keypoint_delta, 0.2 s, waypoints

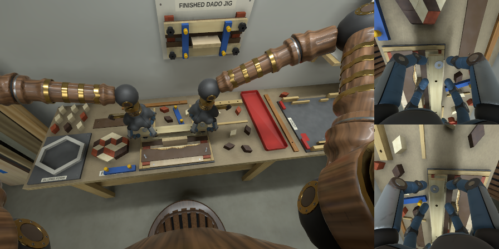R 77 684 461, -1 99 14, -62 10 -78, 72, tips 0 -46 179, 46 0 179, 0 46 179, -46 1 179. L -219 682 428, -2 99 14, -78 -10 61, 72, tips 0 46 179, 46 0 179, 0 -46 179, -46 -1 179. Base. Camera 784, 0 83 55, 100 0 0

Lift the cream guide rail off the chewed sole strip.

R505490520499509474504495480t500500500i500499500m500500500r501500500 L492490520506509474499496478t500499500i500500500m500499500r500500500 B500500500
